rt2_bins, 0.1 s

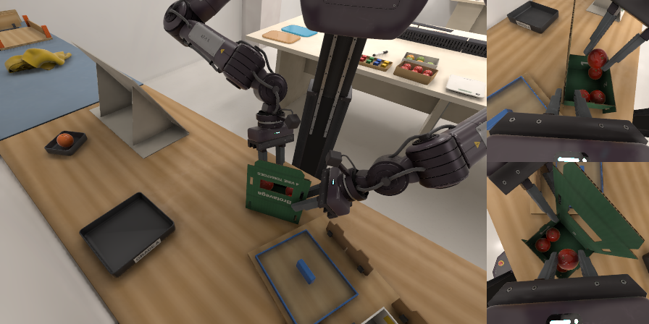R 390 -107 908, 34 20 -92, 76 -64 14, 40. L 447 -24 886, 0 -71 -71, -100 0 0, 24. Base. Camera 848 -42 1373, -69 -22 -69, -32 95 2

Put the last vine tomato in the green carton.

0 128 128 128 128 128 128 164 128 128 128 128 128 128 199 128 128 128
